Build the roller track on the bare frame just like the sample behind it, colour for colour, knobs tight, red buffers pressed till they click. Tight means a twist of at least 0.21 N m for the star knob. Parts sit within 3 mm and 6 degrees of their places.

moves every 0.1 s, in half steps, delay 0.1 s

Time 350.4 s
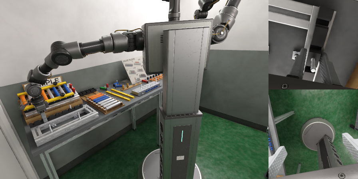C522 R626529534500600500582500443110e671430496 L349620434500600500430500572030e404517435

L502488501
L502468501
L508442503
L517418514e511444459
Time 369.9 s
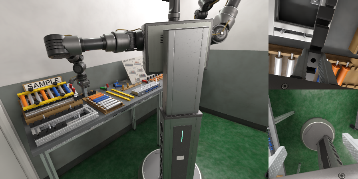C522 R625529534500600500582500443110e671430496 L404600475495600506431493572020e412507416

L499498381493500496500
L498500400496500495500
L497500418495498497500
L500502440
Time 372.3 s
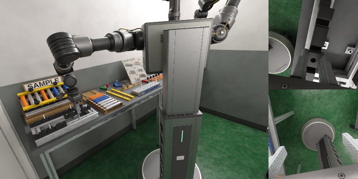C522 R626529534500600500582500443110e671430496 L405610436500600500430500572020e432508392

L500540500
L500540500e499532502
L500534500e503534499
L500524500e502524501
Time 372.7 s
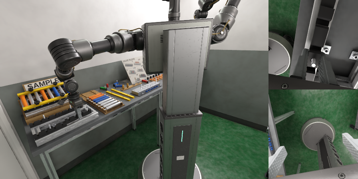C522 R625529534500600500582500443110e671430496 L405618436500600500430500572020e431514393

L500512500e499508502
hold
hold
hold
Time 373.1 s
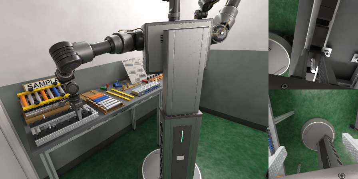C522 R626529534500600500582500443110e671430496 L405620436500600500430500572020e431517393

hold
L500502500500500500510
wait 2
L500500500
L500488500
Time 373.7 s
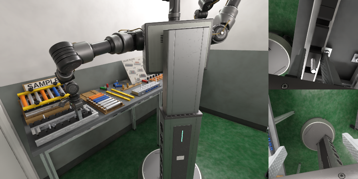C522 R626529534500600500582500443110e671430496 L405621436500600500430500572030e431517393

L501466498
L502436508
L499406523
L498410557e475446522
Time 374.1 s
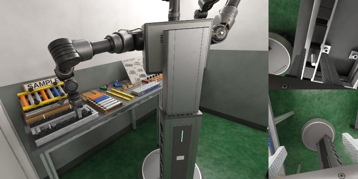C522 R625529534500600500582500443110e671430496 L405614436500600500430500572030e431512393

L497444597e446480555
L494478629e422508583
L492496640e411500609
L492500640e415488621
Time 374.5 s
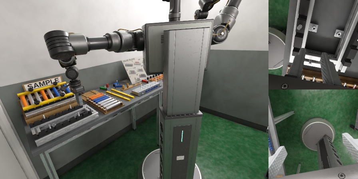C522 R626529534500600500582500443110e671430496 L405602453500600500430500572030e422506402

L498502639e425500628
L499500640e437514624
L498498639e450522628
L496498638
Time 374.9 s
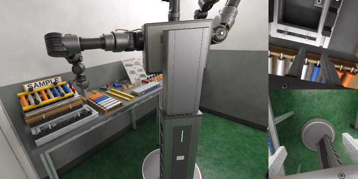C522 R626529534500600500582500443110e671430496 L403602481500600500430500572030e407506427

L493500638
L495502632
L497502621
L497506604
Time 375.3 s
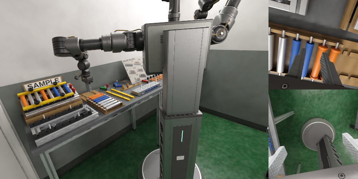C522 R625529534500600500582500443110e671430496 L402602509500600500430500572030e400510453

L496510587
L498520567
L499530548
L498544528
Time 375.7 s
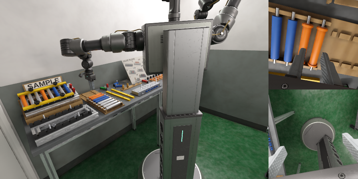C522 R626529534500600500582500443110e671430496 L402604527500600500430501572030e400513472

L498556511e503510531
L499556502
L500538500
L501520498
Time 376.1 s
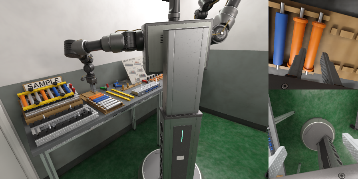C522 R626529534500600500582500443110e671430496 L401614531500600500430500572030e400515479

L500506500
hold
L500500500
hold
L500502500
L498512496
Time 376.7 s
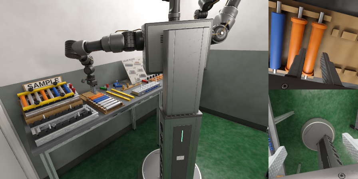C522 R626529534500600500582500443110e671430496 L401617531500600500430500572030e401516479

L495524494
L491534492
L493538493
L495534494
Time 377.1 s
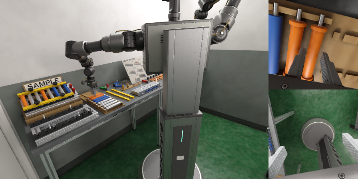C522 R626529534500600500582500443110e671430496 L400621530500600500430500572030e401517480

L497524498
L498512499
hold
hold
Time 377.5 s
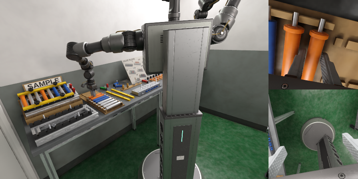C522 R625529534500600500582500443110e671430496 L400627529500600500430500572030e401519481

L501500498500500500484
hold
L500500500
hold
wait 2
